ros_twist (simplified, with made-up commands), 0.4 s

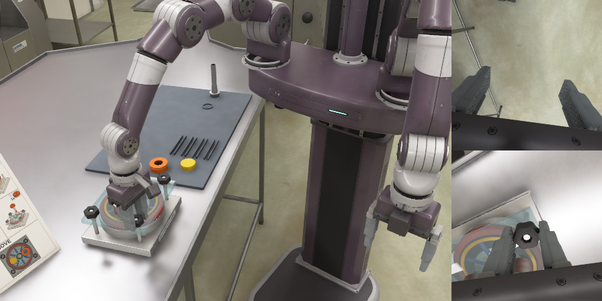R 548 -232 908, 0 0 -100, 99 11 0, 34. L 377 311 993, 0 0 -100, 0 100 0, 94. Base. Camera 1026 430 1630, -64 -52 -56, -61 79 -3

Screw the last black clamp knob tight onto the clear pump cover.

right_twist: {linear: {x: -0.002, y: -0.003, z: 0.000}, angular: {x: 0.02, y: 0.01, z: 0.26}}
right_gripper: {position: 0.000}
left_twist: {linear: {x: 0.000, y: 0.000, z: 0.000}, angular: {x: 0.00, y: 0.00, z: 0.00}}
left_gripper: {position: 0.094}
cmd_vel: {linear: {x: 0.000, y: 0.000}, angular: {z: 0.000}}
